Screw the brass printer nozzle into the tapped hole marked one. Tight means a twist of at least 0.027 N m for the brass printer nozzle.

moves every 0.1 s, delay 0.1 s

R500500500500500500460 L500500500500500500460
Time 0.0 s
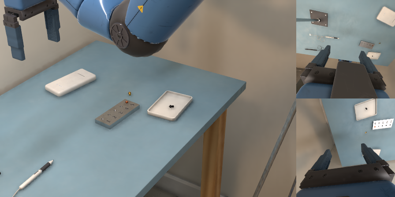C531 R511622574500600500445500416094e566587521 L444615488500600500555500584094e500581436

R499502498500497500460 L502502500501499500460
R497505496500492500460 L506504501503498500460
R495509492500487500460 L510508501505497499500
R493513489500482500460 L513513502507496499460
R491517486500476500460 L517517503510495499460
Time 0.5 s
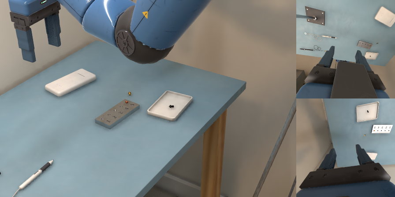C531 R509626571500600500462500407049e566588519 L448619489501600507551494586054e504585433

R489520483500471500467 L521520504512493499460
R488523481500468500500 L523522504513492498500
R487525480500465501500 L525523505514492497500
R487526479500464501500 L526524505514492497500
R487526479500464500500 L526524504514492497500
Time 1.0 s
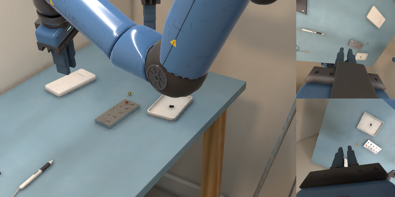C531 R502639560500600500524500403016e566590513 L461632492502595531538470588014e517594420

R486526480500464500500 L526523504514493496500
R486526481500464500500 L526523505514493495500
R487526481500464501500 L525523505514493495500
R487526481500464501500 L525523504514493495500
R488527482500465500500 L525523504514493495500
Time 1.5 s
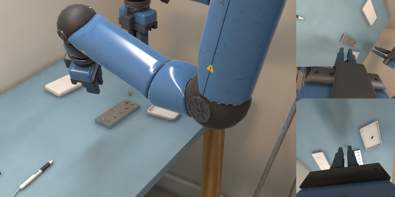C531 R495653550500600500577500436016e564590510 L474643494503585553523448582014e529599410

R489527483500466500500 L525522504514494494500
R491526485500469501500 L523520503513495494500
R492523489500472501500 L520517503511495495500
R494520493500477500500 L517514502509496496500
R497517496500482500500 L513512502507497497500
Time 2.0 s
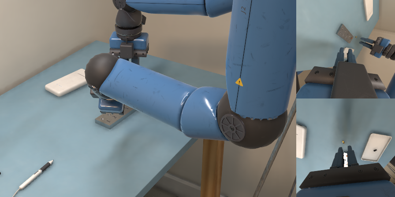C531 R490667542500600500600500490016e560588509 L486654496504570572509428569014e540600400

R499512499500486501500 L509509502505498497500
R500508500500491501500 L507505501504499498500
R501505500500495500500 L504503500
L502501499
hold
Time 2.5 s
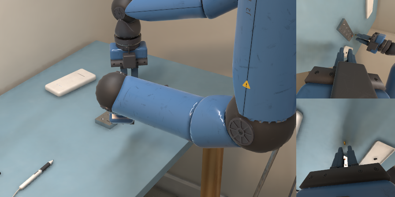C531 R489673542500600500600500510016e557587509 L490658497505564577504423564014e542600397

hold
hold
R500503500
R500507500
R500510500
R500511500500499500500
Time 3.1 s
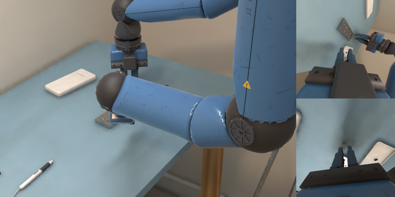C531 R490675542500600500600500510016e556586510 L490658496505564577504423564014e542600397

R500509500
R500507500 L500500500
hold
hold
R500500500500500501484
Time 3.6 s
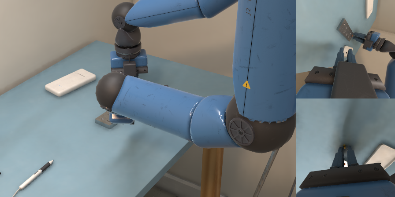C531 R489679542500600500599500510016e554585511 L490658497505564577504423564014e542600397

hold
hold
hold
hold
hold
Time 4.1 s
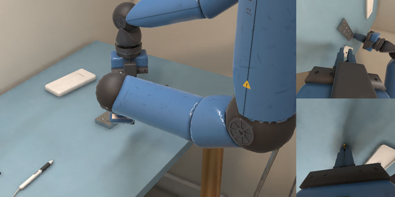C531 R489679542500600500599500510004e555585511 L490658497505564577504423564014e542600397

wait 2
R500499500 L500500501
R500498500 L500500502
R500497500 L500499503
R501497500 L501499503
R501497499 L501499503
R500496499500502500500 L501499504
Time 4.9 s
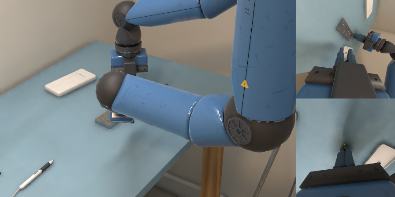C531 R490677542500600500599500510004e556586510 L490658498505564577504423564014e542600398

R500494500499508500500 L501499506
R500494499497516499500 L500500506
R500493499495525499500 L500499506
R500493498494532499500 L500499507
R501493497493535498500 L500499508
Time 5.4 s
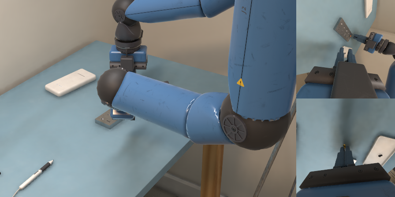C531 R489674541499600495598499480004e556586511 L490658501505564577504423564014e540600399

R501493497493536497500 L501499508
R500492496493537495500 L501500507
R500493495492537494500 L500500507
R500493495492536494500 L500499507
R501493494493536493500 L501500507
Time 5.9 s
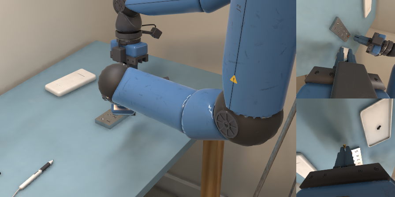C531 R490670539499598481561486422004e556585514 L491658505505564577504423564014e538600402

R501494493493536492500 L501500508
R501495493493535491500 L501500508
R501495493493535490500 L501500507
R502496492492535489500 L500500507
R502497491492535489500 L500500507
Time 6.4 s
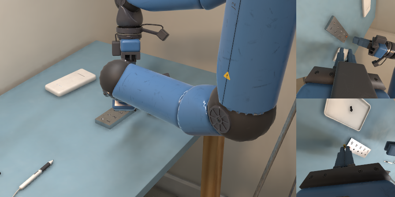C531 R490667535499595469495469405004e556584515 L491658510505564577504423564014e536600404

R501496491492534488500 L501501507
R501497491492534486500 L501501507
R501497492493533486500 L500501507
R502498491493532485500 L500501507
R502498491493531485500 L501501507
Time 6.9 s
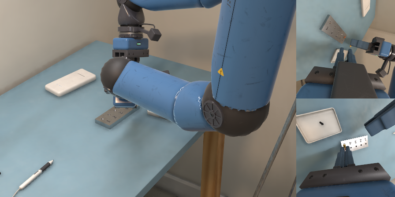C531 R491666531497590457432467434004e555583517 L491658514505564577504423564014e534599407

R501498493493528486500 L501501506
R501499494494525487500 L500500506
R501499494494522487500 L500500505
R501498494495520488500 L501501504500499499500
R501498495496517490500 L501501503
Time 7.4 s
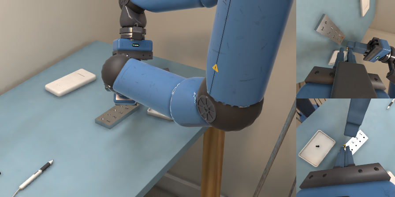C531 R491665527497585447404484479004e554582518 L491659517505564577504423564014e533599409

R501499496496514492500 L500500503
R501499497497511493500 L500500503
R500499497498509494500 L500500503
R500500498498507495500
R500500499499504497500 L500500501
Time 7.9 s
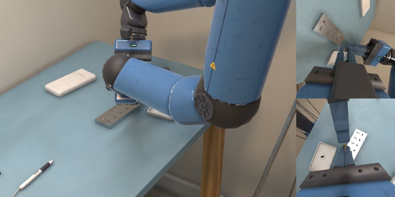C531 R492665525496582443400498503004e554582519 L491659519505564577503423564014e532599411

R500499499500502499500
hold
R501500500
hold
hold
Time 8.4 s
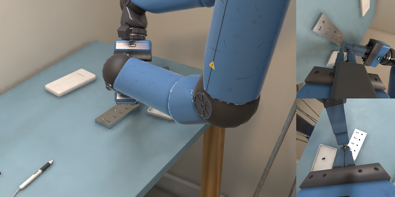C531 R492665525496582443400500506005e554582519 L491659519505564577503423564014e532599411

hold
L501501501
L501503503
L501504505
L501504506
L501504505
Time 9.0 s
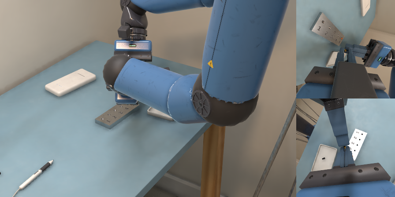C531 R492665525496582443400500506005e554582519 L492661520505564577503423564014e531598413

L500502503
L501501501
hold
hold
L500500500500500500486
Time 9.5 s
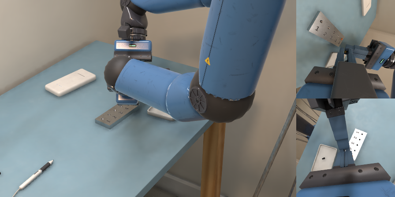C531 R492665525496582443400500506005e554582519 L492662522505564577503423564014e531598413

hold
hold
hold
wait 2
R500500500500500500510
R500500500500500499509
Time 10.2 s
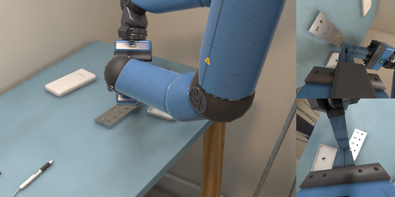C531 R492665525496582443400499506005e554582519 L492662522505564577503423564006e531598414

L500499500
R500499500500500500500
hold
hold
R502496506
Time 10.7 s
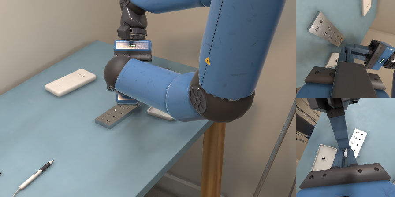C531 R492665525497582443400500506014e554582519 L492662522505564577503423564006e531598414

R505491518
R510489529
R518490536
R521493536 L497501499497499499500
R518497529 L492501496491497497500
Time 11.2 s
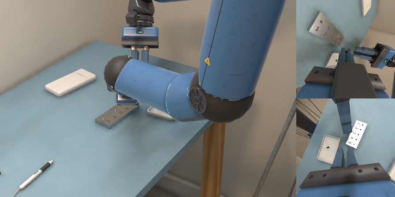C531 R499660540496582443400500506014e557580526 L491662521505565576502424565006e531598414

R512499517 L485502493482494495500
R505499507 L478504490474490493500
L473506487470487493500
L471507485468485494500
L473509486468484496500
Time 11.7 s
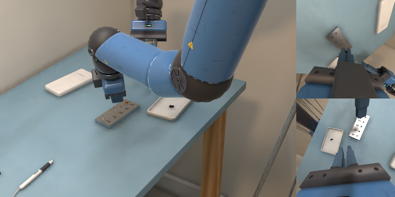C531 R502660545497582443400500506014e557579528 L479665516503592539479462590006e521593428

L478511488471485498500
L484511490476488500500
L490509493482491500500
L496506495489495500500
hold
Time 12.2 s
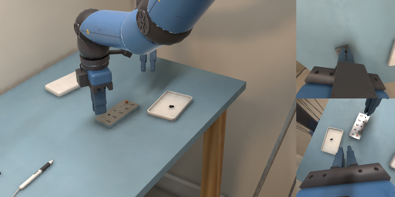C531 R502660545497582443400500506014e557579528 L472670511501600502460498592006e511581446

L500500499
hold
hold
L502501501
L503503502
